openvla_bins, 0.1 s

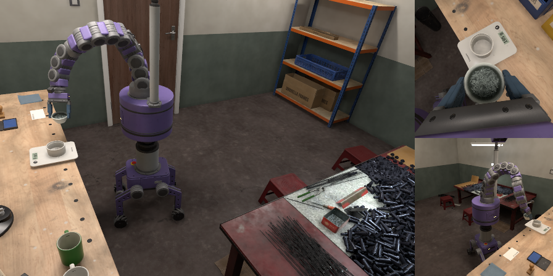R -795 -118 1576, -2 100 8, -98 -1 -20, 81. Base. Camera 1241, 10 -84 -53

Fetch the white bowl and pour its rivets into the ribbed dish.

126 132 124 136 118 126 179 128 128 128
